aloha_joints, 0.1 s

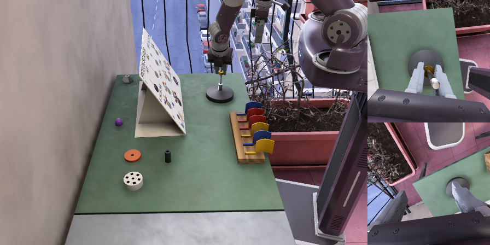R joints 7 8 27 131 0 14 -7, 300 -221 241, 0 0 -100, 0 100 0, 94. L joints -26 48 26 82 62 25 57, 433 -89 126, -2 -41 -91, -100 3 0, 23. Torso joints 830. Base. Camera 262 1124 781, 21 -76 -61, -97 -26 -1
[-0.459, 0.846, 0.460, 1.434, 1.085, 0.442, 0.994, 0.24, 0.129, 0.146, 0.466, 2.291, -0.006, 0.239, -0.123, 1.00, 0.830, 0.000, 0.000, 0.000]

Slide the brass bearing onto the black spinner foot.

[-0.458, 0.929, 0.510, 1.340, 1.169, 0.421, 0.902, 0.20, 0.129, 0.146, 0.466, 2.291, -0.006, 0.238, -0.124, 1.00, 0.830, 0.000, 0.000, 0.000]
